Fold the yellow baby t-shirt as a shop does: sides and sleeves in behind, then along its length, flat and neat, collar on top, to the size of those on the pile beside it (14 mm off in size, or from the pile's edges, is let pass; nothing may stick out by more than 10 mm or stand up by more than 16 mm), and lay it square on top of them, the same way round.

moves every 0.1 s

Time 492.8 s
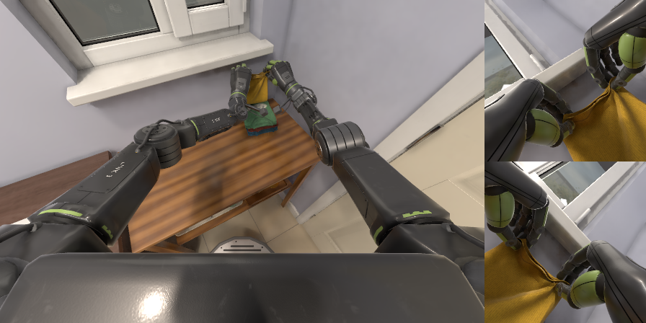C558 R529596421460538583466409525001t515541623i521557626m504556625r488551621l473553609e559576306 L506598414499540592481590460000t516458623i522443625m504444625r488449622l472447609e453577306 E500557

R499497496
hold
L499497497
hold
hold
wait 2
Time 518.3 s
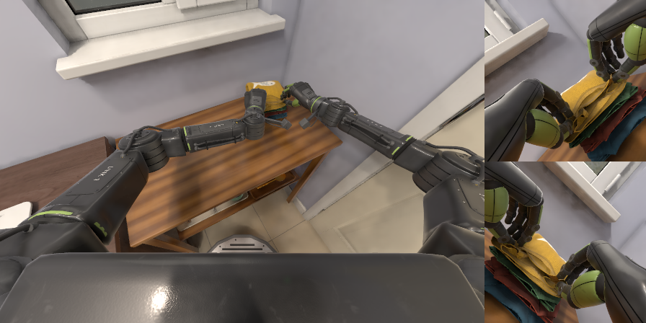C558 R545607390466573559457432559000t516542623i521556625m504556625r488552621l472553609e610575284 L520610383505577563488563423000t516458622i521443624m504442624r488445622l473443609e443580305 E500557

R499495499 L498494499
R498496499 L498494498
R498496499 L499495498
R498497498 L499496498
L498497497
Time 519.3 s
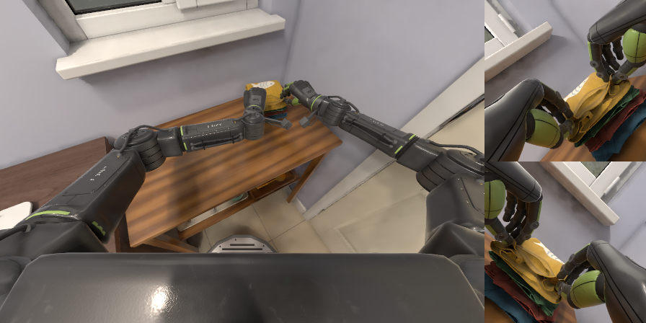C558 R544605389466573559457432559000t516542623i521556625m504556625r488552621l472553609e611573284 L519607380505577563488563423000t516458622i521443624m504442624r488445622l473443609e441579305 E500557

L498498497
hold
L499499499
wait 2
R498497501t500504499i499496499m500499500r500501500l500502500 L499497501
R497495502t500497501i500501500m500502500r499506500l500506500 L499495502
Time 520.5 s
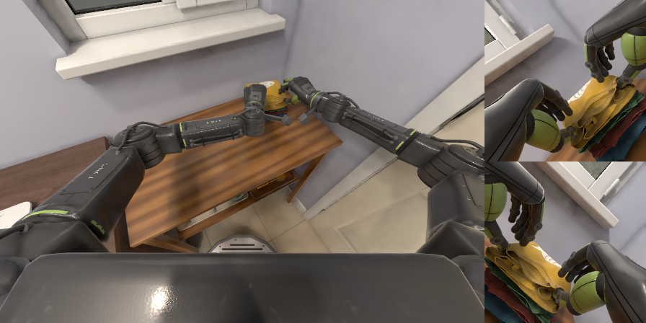C558 R543603390466573559457432559018t515530624i521563626m504563625r488564621l472566609e611571286 L519605381505577563488563423015t515468624i521437625m504437625r488437622l473436609e441578306 E500557

R499496499t500495501i500505500m500505501r500505500l501505500 L499497499m500495500r500495500l500494500
R499497498t500497500i500503500l500503500 L500497498t500504500i500497500l500495500
R499497496t500498500i500502500m500502500l500502500 L500497497t500503500i500497500m500497500r500497500l500497500
R499498494 L501498495
R500498493t500498500i500502500m500502500r500502500l500502500 L501499493t500502500i500498500m500498500r500498500l500498500
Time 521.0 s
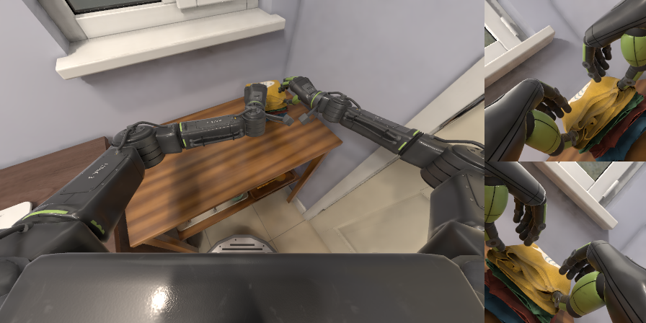C558 R543602389466573559457432559028t514525624i521569625m504569625r488569621l473571609e611571285 L520604380505577563488563423029t515475624i521431625m504431625r488430622l472429609e441578306 E500557

R501498492 L501498492
R501498492 L501498492
R501498492 L501498491
R500497491 L501498490
R501496490 L501497490
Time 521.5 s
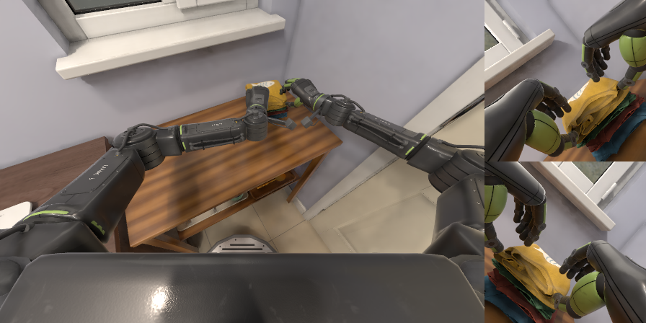C558 R544601385466573559457432559031t514524624i521570625m504570625r487571621l472572609e614571282 L521603376505577563488563423031t515476624i521430625m504430625r488429622l472428609e440579305 E500557

R501496490 L501496491
R501495492 L501494492
R501494493 L500494493e500496502
R500493493 L500493494
R500491494 L500491494
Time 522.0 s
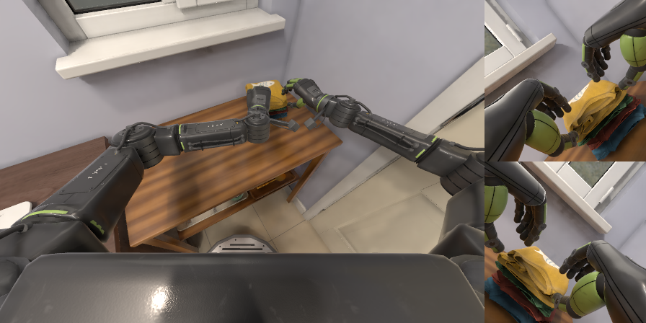C558 R545599381466573559457432559031t514524624i521570625m504570625r487571621l472572609e617569279 L522600372505577563488563423031t515476624i521430625m504430625r488429622l472428609e440578306 E500557

R500489495 L501489494
R500490495 L500490495
R500494497 L500494497
hold
R499499499
hold
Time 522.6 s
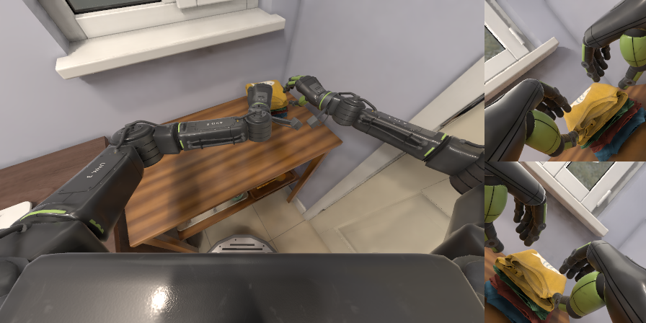C558 R545596380466573559457432559031t514524624i521570625m504570625r487571621l472572609e619566278 L522598371505577563488563423031t515476624i521430625m504430625r488429622l472428609e440577306 E500557

L499498499i500499500
Lt515495500i500489501m500495502r500499500
Lt540475492i502467497m500477504r499488502l499496500
Lt550455477i504444484m500444496r497461499l495485498
Lt534442461i504447477m500430479r496444488l491468491
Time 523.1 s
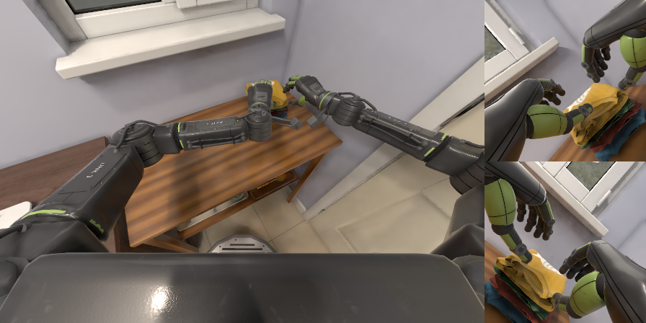C558 R545596380466573559457432559031t514524624i521570625m504570625r487571621l472572609e619566278 L522597371505577563488563423040t556453617i523395622m504401630r486412624l471422609e440577306 E500557

Lt500442456i503464477m501452479r497449479l491462482
Lt487464472m501479486l494471482
Lt489484488i501492492m501490490r499489492
Lt493496499m500493493r499493493l498492493
L499499499500499499500r499494494l499495495
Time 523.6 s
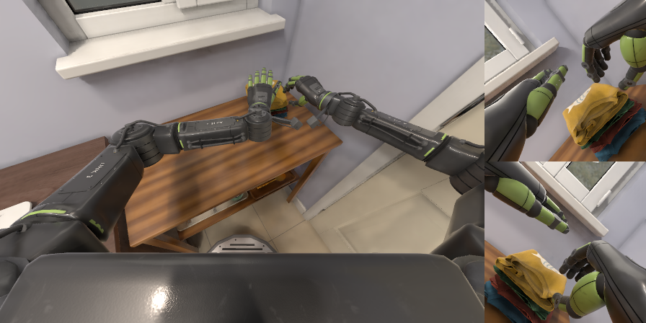C558 R545596380466573559457432559031t514524624i521570625m504570625r487571621l472572609e619566278 L522597371505577563488563423030t558397574i527357597m505348604r483360603l461380588e440577306 E500557

L498498500498497495500t497499500r500495495
L497496501496496492500
L497495502496494490500r500499499l500501501
L497496502496493489500l499498497
L498497502495493488500e505502499
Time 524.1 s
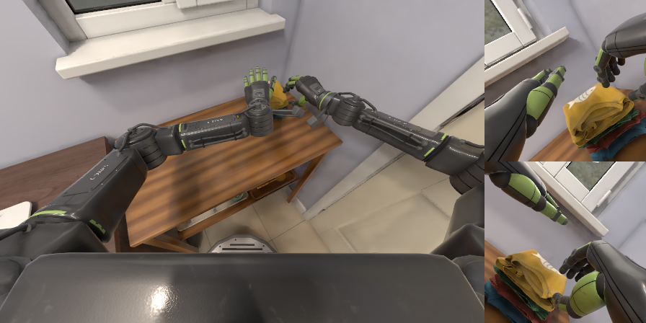C558 R545596380466573559457432559031t514524624i521570625m504570625r487571621l472572609e619566278 L521596372512580558507558419029t555396574i527357597m504347602r482355597l461380589e442579305 E500557

L498496503495493488500
L498496503495493488500
L498497503494493487500
L499498503494492486500
L500498503494492486500
